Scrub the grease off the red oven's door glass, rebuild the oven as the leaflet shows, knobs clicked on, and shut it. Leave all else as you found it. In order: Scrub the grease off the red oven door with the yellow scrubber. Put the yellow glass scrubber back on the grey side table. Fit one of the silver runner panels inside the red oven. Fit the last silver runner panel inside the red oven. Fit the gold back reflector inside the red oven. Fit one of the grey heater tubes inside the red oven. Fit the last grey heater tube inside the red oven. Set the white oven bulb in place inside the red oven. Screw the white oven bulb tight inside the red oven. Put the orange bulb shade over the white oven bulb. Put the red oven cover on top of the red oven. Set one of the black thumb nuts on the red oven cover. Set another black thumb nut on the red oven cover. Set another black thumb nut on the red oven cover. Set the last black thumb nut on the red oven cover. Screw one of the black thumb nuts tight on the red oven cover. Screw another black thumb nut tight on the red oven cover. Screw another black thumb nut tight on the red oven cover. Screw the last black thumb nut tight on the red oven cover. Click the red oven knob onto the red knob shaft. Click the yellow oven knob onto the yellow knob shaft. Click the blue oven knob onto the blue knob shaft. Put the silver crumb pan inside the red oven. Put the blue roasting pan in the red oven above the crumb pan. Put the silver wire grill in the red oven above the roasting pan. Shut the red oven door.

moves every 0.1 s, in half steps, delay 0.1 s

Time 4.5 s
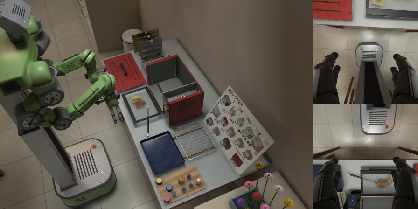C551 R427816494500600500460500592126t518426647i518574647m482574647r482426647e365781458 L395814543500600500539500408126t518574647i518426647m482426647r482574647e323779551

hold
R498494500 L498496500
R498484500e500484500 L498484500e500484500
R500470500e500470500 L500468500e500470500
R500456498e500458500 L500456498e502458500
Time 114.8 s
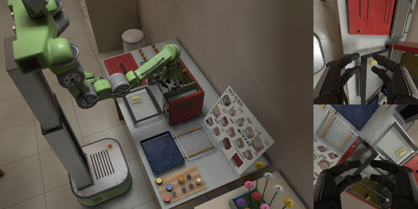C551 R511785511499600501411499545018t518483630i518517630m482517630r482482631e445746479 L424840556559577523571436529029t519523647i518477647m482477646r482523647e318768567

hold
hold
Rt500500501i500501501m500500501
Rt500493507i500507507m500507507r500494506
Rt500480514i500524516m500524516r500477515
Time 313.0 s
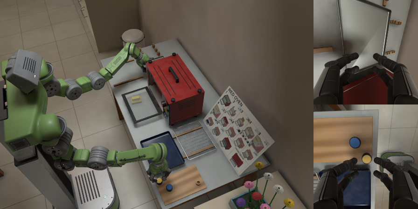C551 R491841403500600500407500463039t518473647i518527646m482527646r482473647e417800409 L479839612549585519579447531033t518525647i518475646m482476646r482524647e392805550

R496516499
R494534499500498500500
R494548499
R494554499
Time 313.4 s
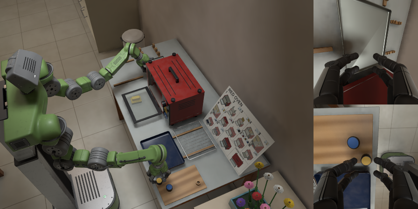C551 R491846403500600500407500462039t518473647i518527646m482527646r482473647e417803409 L479839612549585519579447531033t518525647i518475646m482476646r482524647e392805550

R494550501
R496536501
R498518500
hold
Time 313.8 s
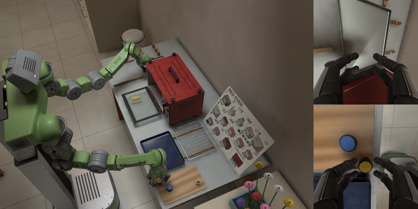C551 R490855403500600500407500462039t518473647i518527646m482527646r482473647e415809409 L479839612549585519579447531033t518525647i518475646m482476646r482524647e392805550

R498500498
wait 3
Rt500505500i500495500m500495500r500506500
R498500500500502500500t500511500i500489500m500490500r500511500
Rt500512500i500489500m500489500r500512500
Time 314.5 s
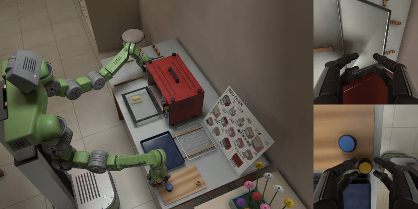C551 R490856403500600500407500462036t518474647i518526646m482526646r482474647e415810409 L479839612549585519579447531033t518525647i518475646m482476646r482524647e392805550

R500498498500498500500t500511500i500489500m500489500r500511500
R500498498t500505500i500495500m500496500r500505500
Rt500503499i500497499m500497499r500504499
Rt500508496i500488495m500488495r500512495
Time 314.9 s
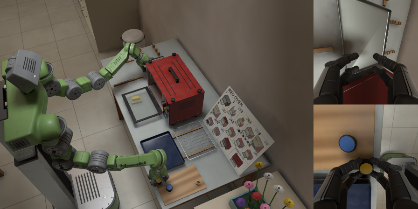C551 R490856403500600500407500462016t518485647i518517647m482517647r482485647e415810409 L479839612549585519579447531033t518525647i518475646m482476646r482524647e392805550

Rt500514493i500479490m500479490r500520490
Rt500516492i500477489m500477489r500522489
Rt500514493i500479490m500479490
Rm500480491
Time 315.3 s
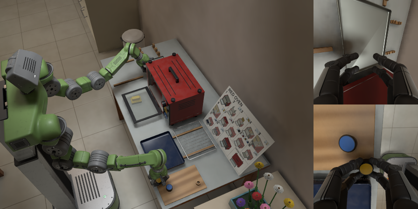C551 R490856403500600500407500462012t519487646i518515646m482514645r482487646e415810409 L479839612549585519579447531033t518525647i518475646m482476646r482524647e392805550

Rt499513494
hold
R498494498
R498478498
R498458500
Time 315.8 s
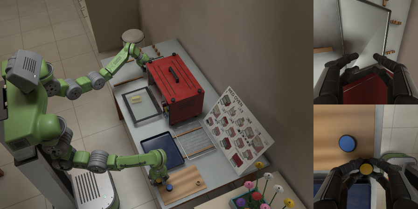C551 R490855403500600500407500462011t519488645i518515645m482514645r482487646e415810409 L479839612549585519579447531033t518525647i518475646m482476646r482524647e392805550

R500440510500500498500
R503434524499498496500
R506438552501494494500
R510446582503490493500
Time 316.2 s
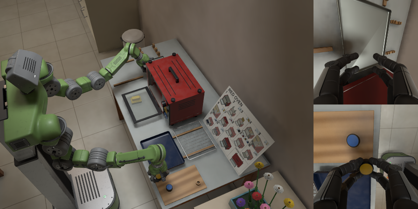C551 R490844405501600500408501462011t519488645i518515645m482514645r482487646e416804410 L479839612549585519579447531033t518525647i518475646m482476646r482524647e392805550

R512454604504488491500
R514460615504488487500
R511464620502484479500
R505466621499476472500
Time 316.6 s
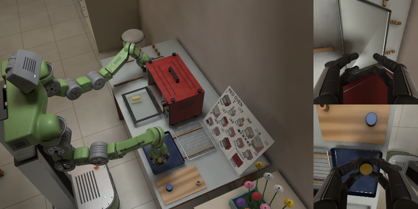C551 R494834426508600502411508454011t519488645i518515645m482514645r482487646e417800417 L479839612549585519579447531033t518525647i518475646m482476646r482524647e392805550

R495470621490466457500
R489476620483460444500
R482484607477454433500
R480490594474452428500
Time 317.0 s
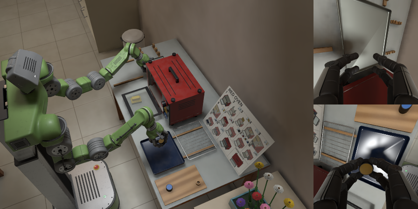C551 R495828452537593499430527434011t519488645i518515645m482514645r482487646e410808426 L479839612549585519579447531033t518525647i518475646m482476646r482524647e392805550

R475496580473452426500
R475500568471452426500
R478502563471452424500
R480504563471452424500
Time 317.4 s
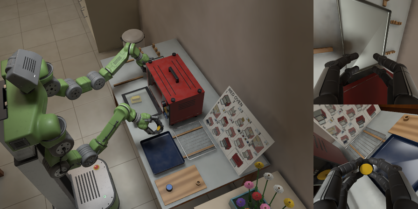C551 R492826471579561503476536410011t519488645i518515645m482514645r482487646e391824424 L479839612549585519579447531033t518525647i518475646m482476646r482524647e392805550

R481506561472454430500
R485508558474458438500
R490508553479466447500
R495508548484474458500
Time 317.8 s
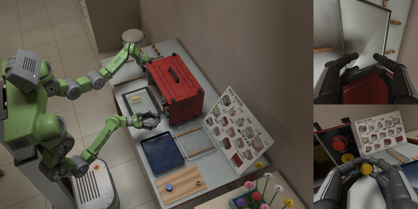C551 R488825485595519524521516403011t519488645i518515645m482514645r482487646e380834415 L479839612549585519579447531033t518525647i518475646m482476646r482524647e392805550

R500508543488482472500
R505508536493488483500
R505504524498494490500
R504502511
